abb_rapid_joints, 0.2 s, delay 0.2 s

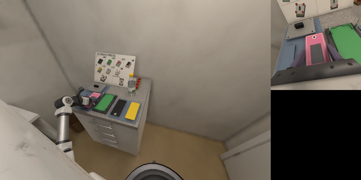R joints -113 56 57 87 102 69 33, 539 592 39, 78 16 -60, 20 -98 -1, 74. Torso joints 623. Base. Camera 246 40 555, 68 36 -64, 46 -89 0
MoveAbsJ [-112.8,55.5,57.2,86.7,102.1,69.2,33.3], vmax, fine, tool0;
g_MoveTo 73.7;
Set_torso [623.2];
Set_base [0.0,0.0,0.0];

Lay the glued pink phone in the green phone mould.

MoveAbsJ [-113.9,58.0,56.6,96.4,102.8,72.4,23.0], vmax, fine, tool0;
g_MoveTo 65.8;
Set_base [-0.1,0.0,0.0];
